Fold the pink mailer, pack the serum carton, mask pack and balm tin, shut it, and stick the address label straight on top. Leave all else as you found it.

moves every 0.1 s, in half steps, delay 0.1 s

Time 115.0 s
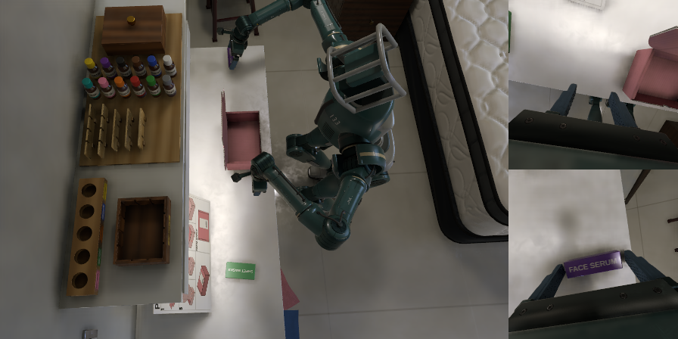C570 R476874528469595497491500600107e562808556 L506840360491600500494500600060e563783306

hold
R500500500500500500497
hold
R500500500500500500497
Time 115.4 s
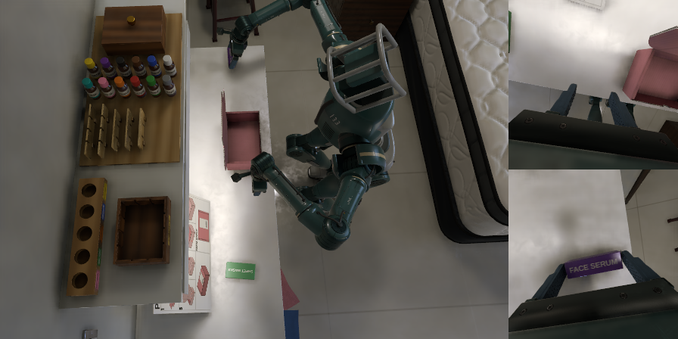C570 R476874528469595497491500600101e561807556 L506840360491600500494500600060e563783306

hold
R500500500500500500497
hold
R500500500500500500497
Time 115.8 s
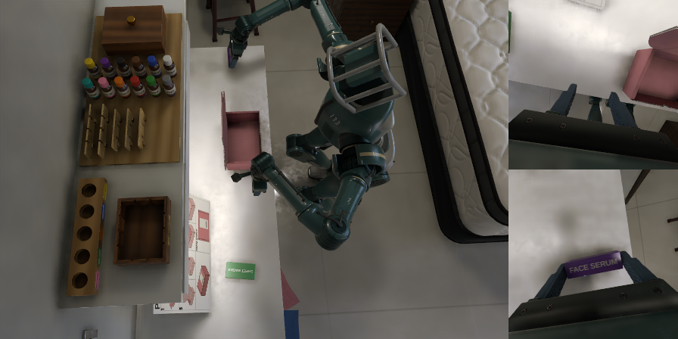C570 R476874528469595497491500600095e561807556 L506840360491600500494500600060e563783306

hold
R500500500500500500497
hold
R500500500500500500497
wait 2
R510472501
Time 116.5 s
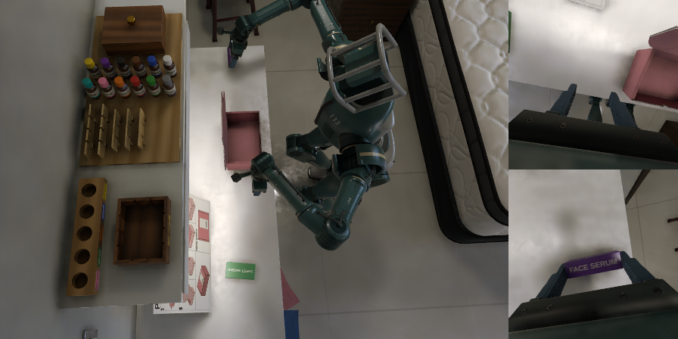C570 R476874528469595497491500600091e561807556 L506840360491600500494500600060e563783306

R517446499
R519438485
R517450464
R514466431
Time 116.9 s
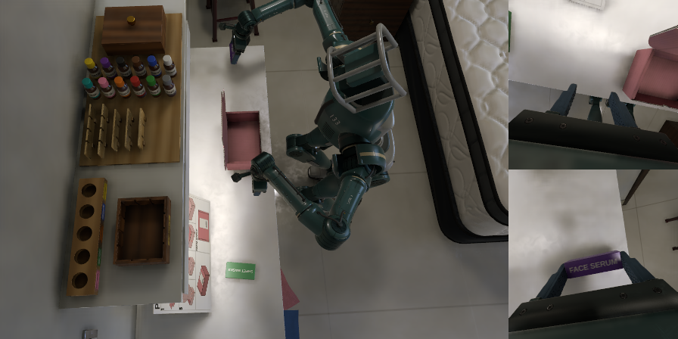C570 R479864526469595497491500600091e565807557 L506840360491600500494500600060e563783306

R510478403
R507484391500502500500e452464478
R507486388
R509484386
